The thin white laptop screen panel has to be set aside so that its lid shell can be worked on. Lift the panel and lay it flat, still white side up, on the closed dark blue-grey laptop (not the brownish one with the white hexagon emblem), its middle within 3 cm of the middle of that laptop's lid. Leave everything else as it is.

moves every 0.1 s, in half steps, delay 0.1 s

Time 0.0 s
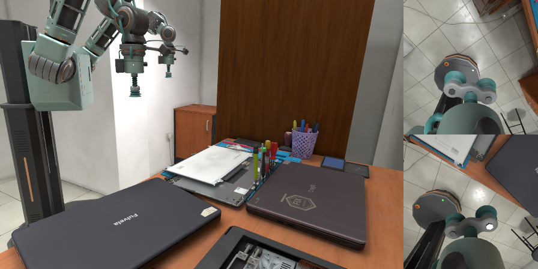C516 R453523424500600499523499403040e407426471 L458517547500600500523500403040e397439588

hold
R510506508500506500500
R526518521500516500500
R546532537500524500500
R562542547500532500500
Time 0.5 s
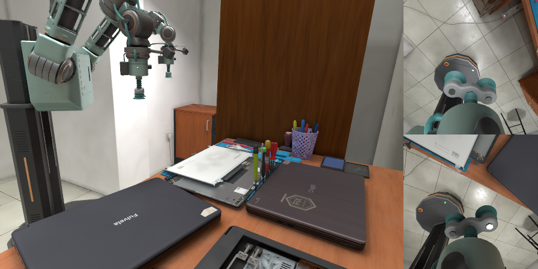C516 R457526427500600499516499401040e408427471 L458517547500600500523500403040e397439588

R570546552500538500500
R571546554500540500500
R569546553500538500500
R570548555502538499500
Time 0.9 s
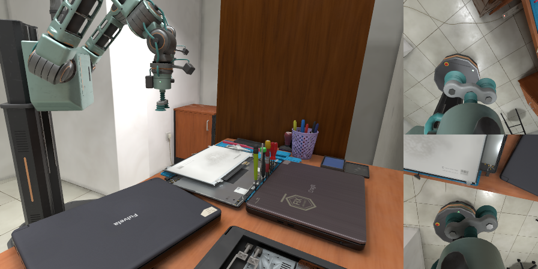C516 R472536438499600499488499401040e417433470 L458517547500600500523500403040e397439588

R571548554501538497500
R571546554499538498500
R571546554500538500500
R569546553502536499500
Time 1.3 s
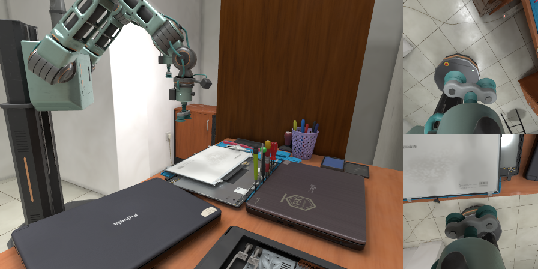C516 R487547450499600500461499408040e427441470 L458517547500600500523500403040e397439588

R561540546501526497500
R548532536499512498500
R529520522
R512508511
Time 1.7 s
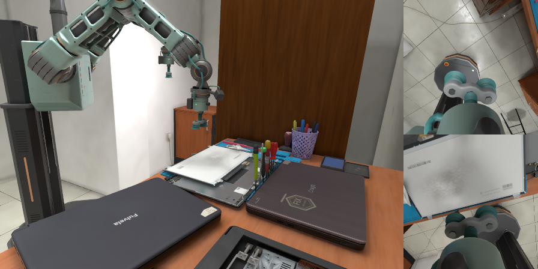C516 R499555459499600500447499415040e436451471 L458517547500600500523500403040e397439588

hold
hold
R501502497502500499460
R513516491
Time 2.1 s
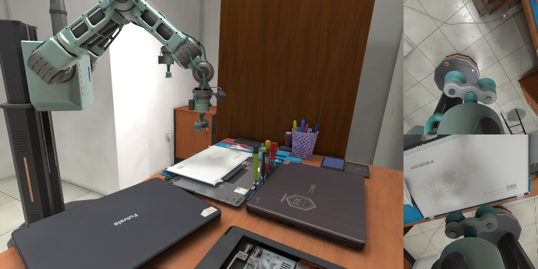C516 R500555460500600500447500415040e437453471 L458517547500600500523500403040e397439588

R525536483
R538558477
R543574474
R536580479499498498500
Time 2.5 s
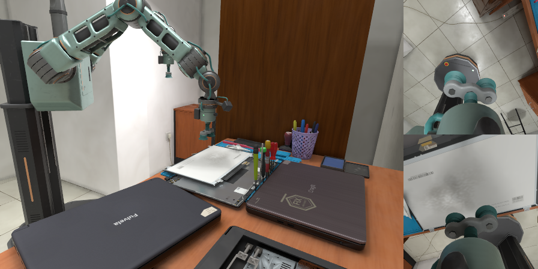C516 R506565456500600500447500415000e442460468 L458517547500600500523500403040e397439588

R524578486
R513564494
R505544497
R502528499
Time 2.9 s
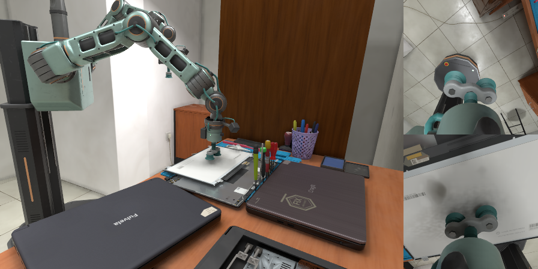C516 R511580453500600500448500415000e449475466 L458517547500600500523500403040e397439588

R500518500
hold
hold
R500502500
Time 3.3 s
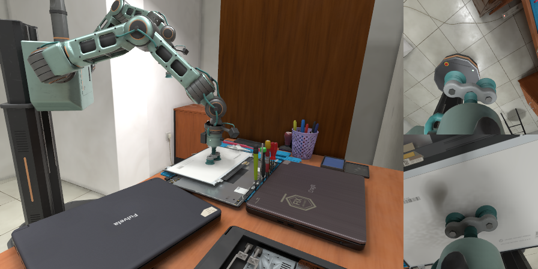C516 R511583453501600500448500415000e450479465 L458517547500600500523500403040e397439588

hold
R500500500
R500492500
R499484498
R494470492
R489460483
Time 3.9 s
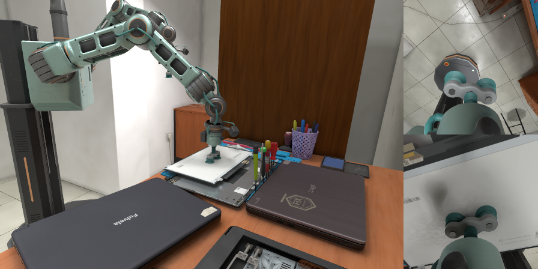C516 R510581453500600500448500415000e450478465 L459517547500600500523500403040e397439588

R482452473
R479450468
R480456470
R485468477
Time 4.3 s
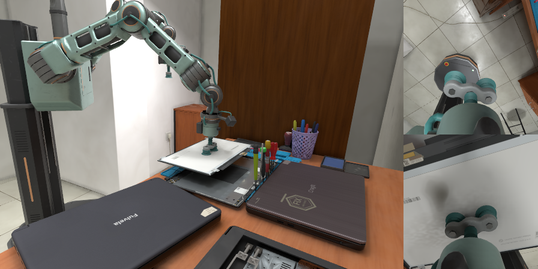C516 R507571447501600500448501415000e446469463 L458517547500600500523500403040e397439588

R491482487
hold
hold
hold
R489498476500502500500
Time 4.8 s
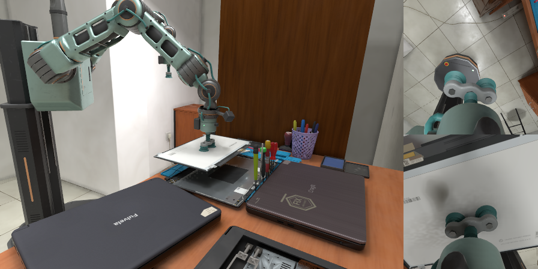C516 R505568445500600500448500415000e444466462 L458517547500600500523500403040e397439588

R474498450500504500500
R461498427502506499500
R454498415500506500500
R451498408501508502500e487494458
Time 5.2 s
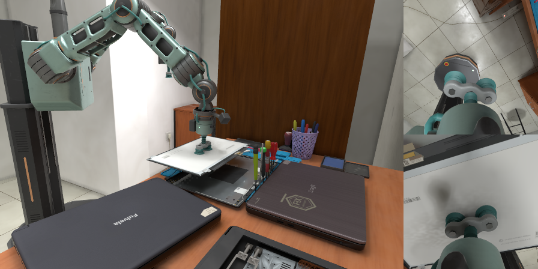C516 R501568435501600500445501416000e443464457 L458517547500600500523500403040e397439588

R452496409501508502500e486496457
R452498409500506500500
R451498408498508501500
R451498408498508501500
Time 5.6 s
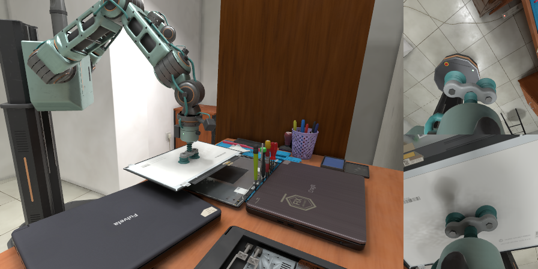C516 R490568415500600501441501419000e439463447 L458517547500600500523500403040e397439588

R452498409500506500500
R454498408500506500500
R453498407498508501500
R451498408498508501500
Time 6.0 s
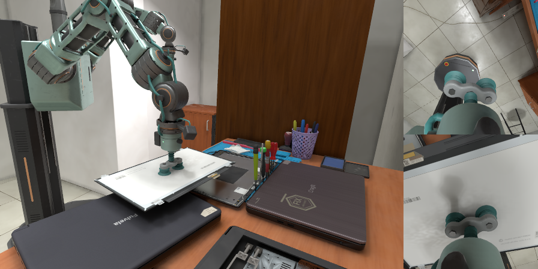C516 R480568395500600501437501422000e435464435 L458517547500600500523500403040e397439588

R452498409500508500500
R452498409500506500500
R452502409500504500500
R458518418
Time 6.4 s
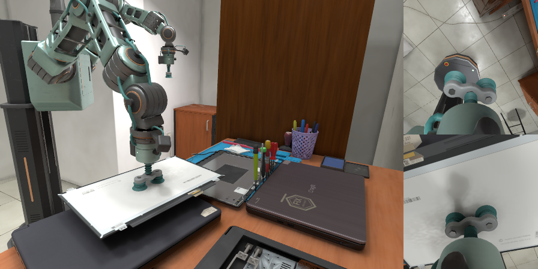C516 R470567375500600501433500426000e429467423 L458517547500600500523500403040e397439588

R464534431
R477542455
R490540481
R498528497
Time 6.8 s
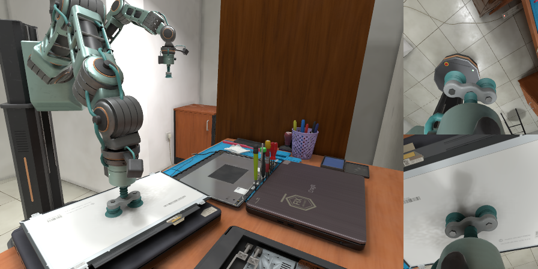C516 R462574360500600501432501426000e425475413 L458517547500600500523500403040e397439588

R500516500
R499510503501502502500
hold
hold
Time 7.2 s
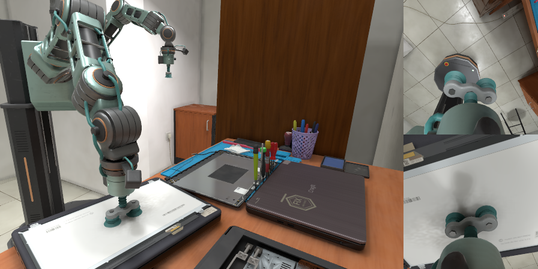C516 R462577360500600500432500426000e425478412 L458517548500600500523500403040e397439588

hold
R500506500501500502530
R500502500
hold
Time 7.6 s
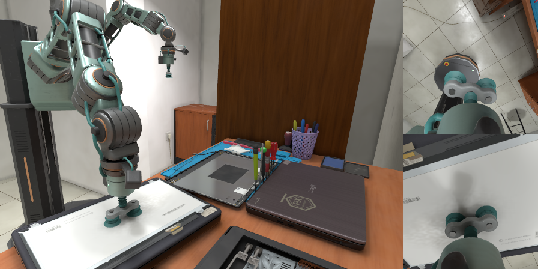C516 R462577360500600500432500426000e425478412 L458517547500600500523500403040e397439588

R500500500
R498494501
R499488503
R501474502
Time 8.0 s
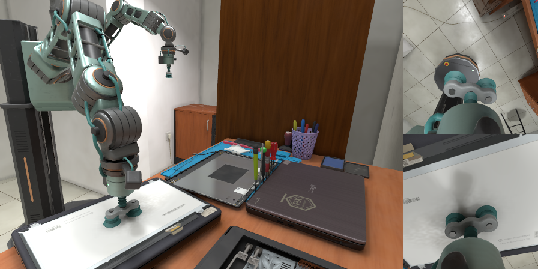C516 R462577360500600500432500426040e425478413 L458517547500600500523500403040e397439588

R500456500
R500428500
R498408501
R498410501
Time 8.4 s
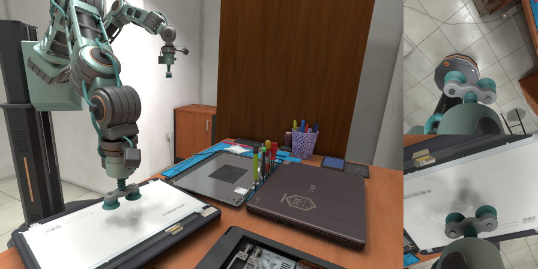C516 R462565360500600500432500426040e423471414 L458517547500600500523500403040e397439587

R500428500
R500460500
hold
hold
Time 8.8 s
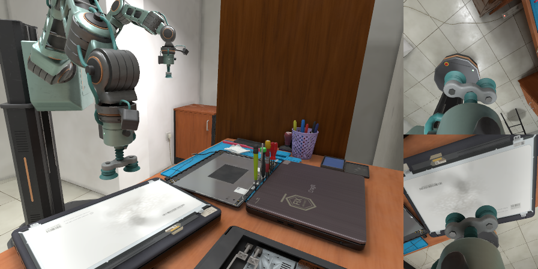C516 R462552360500600500432500426040e420463417 L458517547500600500523500403040e397439588

hold
R500500500
hold
hold
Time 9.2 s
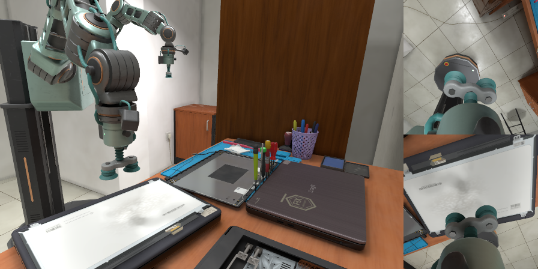C516 R462552360500600500432500426040e420463417 L458517547500600500523500403040e397439588

hold
hold
hold
hold
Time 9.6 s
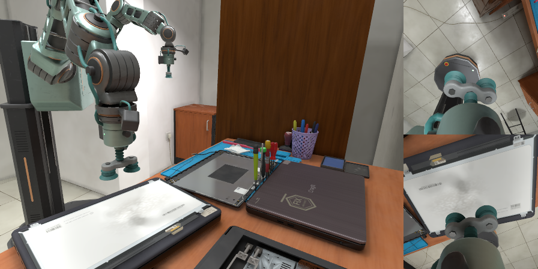C516 R462553360499600500432500426040e420463417 L458517547500600500523500403040e397439588

done
